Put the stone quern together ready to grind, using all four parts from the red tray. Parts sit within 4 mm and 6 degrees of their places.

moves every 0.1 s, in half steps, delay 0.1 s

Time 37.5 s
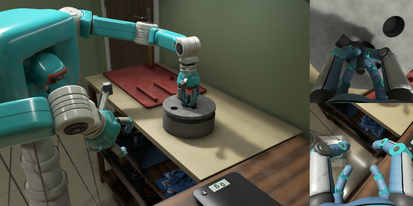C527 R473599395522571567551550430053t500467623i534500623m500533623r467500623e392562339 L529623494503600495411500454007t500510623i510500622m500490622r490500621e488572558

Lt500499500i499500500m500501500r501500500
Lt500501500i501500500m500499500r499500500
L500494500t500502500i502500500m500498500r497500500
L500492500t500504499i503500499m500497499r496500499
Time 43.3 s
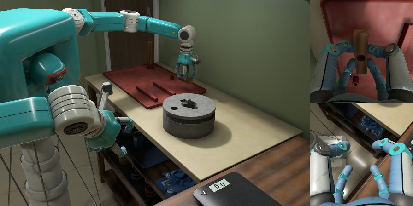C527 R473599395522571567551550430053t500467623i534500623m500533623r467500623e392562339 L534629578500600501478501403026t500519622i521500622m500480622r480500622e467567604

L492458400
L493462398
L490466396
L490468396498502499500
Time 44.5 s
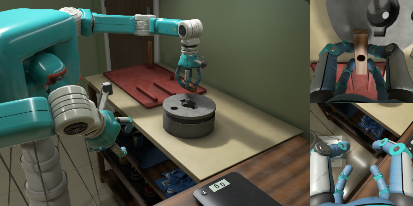C527 R473599395522571567551550430053t500467623i534500623m500533623r467500623e392562339 L529611509500600500475500403026t500519622i521500622m500480622r480500622e487565569

L490494421i469501480r530501480
L492500445i469501480r530501480
L496500472i469501480r530501480
L499498492i469502480r530502480
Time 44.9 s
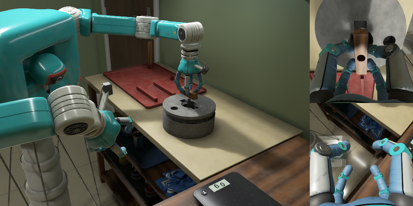C527 R473599395522571567551550430053t500467623i534500623m500533623r467500623e392562339 L528610494500600500474500403026t500519622i521500622m500480622r480500622e489565555

Li469502480r530502480
Li469502480r530502480
Li469502480r530502480
Li469502480r530502480
L500500503i469502480r530502480
L502506504i469502480r530502480
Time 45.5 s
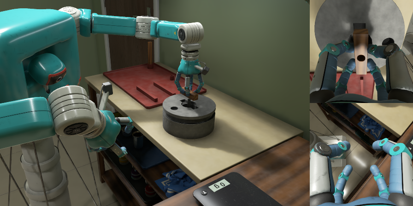C527 R473599395522571567551550430053t500467623i534500623m500533623r467500623e392562339 L528611494500600500474500403026t500519622i521500622m500480622r480500622e489565554

L501514506500502500500i469502480r530502480
L500518503i469502480r530502480
L499518502i469502480r530502480
L499518502i469502480r530502480
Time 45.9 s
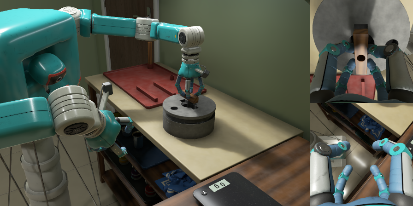C527 R473599395522571567551550430053t500467623i534500623m500533623r467500623e392562339 L529614494500600500473500404026t500519622i521500622m500480622r480500622e489566554

L499520502i469502480r530502480
L497520500i469502480r530502480
L497520500i469502480r530502480
L498520499i469502480r530502480
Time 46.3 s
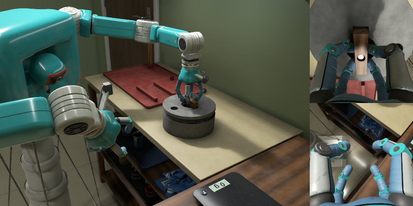C527 R473599395522571567551550430053t500467623i534500623m500533623r467500623e392562339 L529619494500600500473500404026t500519622i521500622m500480622r480500622e489569554

L498516499i469502480r530502480
L497506500i469502480r530502480
Li469502480r530502480
Li469502480r530502480
Li468502480r531502480
Lt500488495i482501492m500517492r517501492
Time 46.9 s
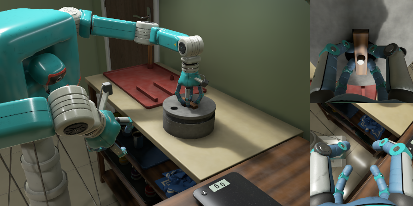C527 R473599395522571567551550430053t500467623i534500623m500533623r467500623e392562339 L529622494500600500473500404026t500519622i521500622m500480622r480500622e488570554

Lt500499500i499500500m500501500r501500500
L499498502t500502500i501500500m500499500r499500500
Lt500503500i503500500m500497500r497500500
L499496502t500503500i503500500m500497500r497500500
L497494500t500506500i506500500m500493500r494500500
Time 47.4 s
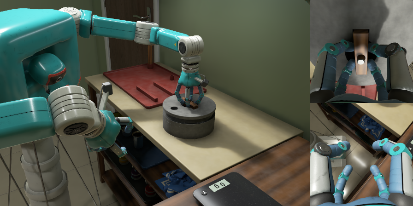C527 R473599395522571567551550430053t500467623i534500623m500533623r467500623e392562339 L529622494500600500473500404032t500522623i524500623m500477623r477500623e488570554

L497482500t500507500i507500500m500493500r493500500
L498462499
L496452512t500502500i501500500m500499500r498500500
L492450537t500499500
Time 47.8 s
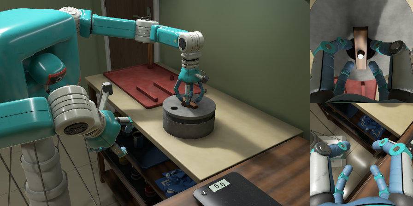C527 R473599395522571567551550430053t500467623i534500623m500533623r467500623e392562339 L529617494500600500473500404046t500529623i530500623m500470623r471500623e489568554

L485454565e494488564
L479464585e485492585
L477472598e478492594
L476476603
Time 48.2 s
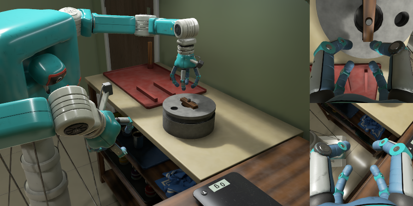C527 R473599395522571567551550430053t500467623i534500623m500533623r467500623e392563339 L526609507500600500473500404043t500528623i529500623m500471623r471500623e487565567

L476482603
L476484603
L476484603
L476484603
